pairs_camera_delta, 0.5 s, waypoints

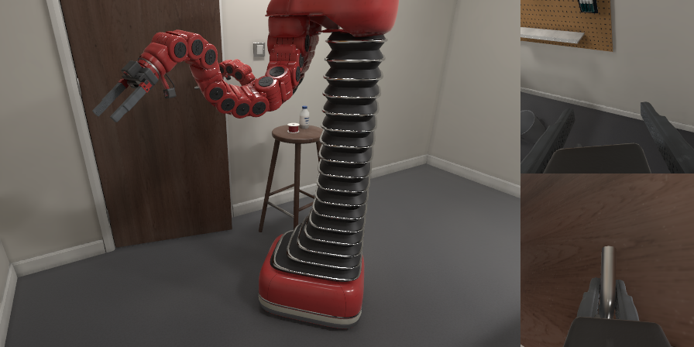R -333 -488 1940, -64 29 71, -18 -96 24, 16. L -356 -140 786, -54 78 -32, -74 -26 62, 80. Camera 1332, -2 -92 -40

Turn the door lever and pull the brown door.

R: position x=+4 y=+79 z=-183 rotation rx=-3.0 ry=+11.3 rz=+8.7 grip=-16 | L: position x=+0 y=+0 z=+0
